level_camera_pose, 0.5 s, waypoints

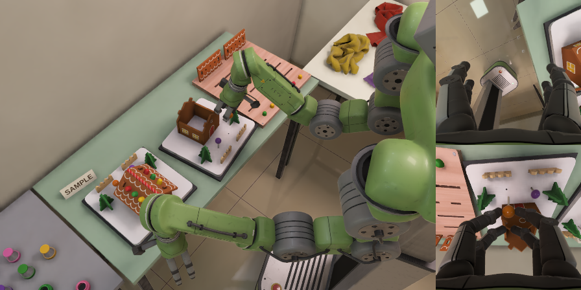R 30 970 801, -21 97 11, -54 -2 -84, 18, tips 18 -16 147, 18 18 147, -18 11 145, -18 -12 145. L -112 964 314, 0 100 0, -43 0 90, 126, tips 18 74 147, 18 -74 147, -18 -74 147, -18 74 147. Base. Camera 1100, 0 83 56, 100 0 0
R508742450479597511446498416018t500500500i500500500m500500500r500500500 L472741329500600500457500590126t500500500i500500500m500500500r500500500 B500500500

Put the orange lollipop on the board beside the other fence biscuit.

R508753452478597512448499414004t500504499i500494498
